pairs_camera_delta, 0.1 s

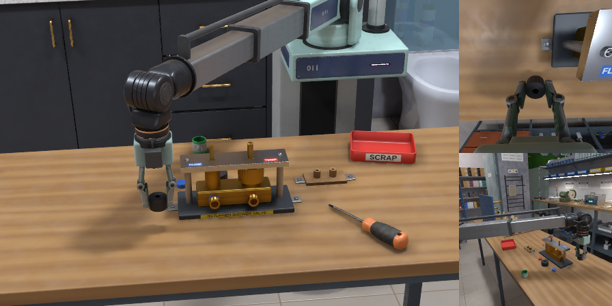R -142 88 1421, 2 89 46, 100 -6 6, 35. Base. Camera 798, -2 -89 -46

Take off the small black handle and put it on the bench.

position x=-1 y=+34 z=+16 rotation rx=+0.0 ry=+0.0 rz=+0.0 grip=-5 | base forward=+0 left=+0 turn_left=+0.0
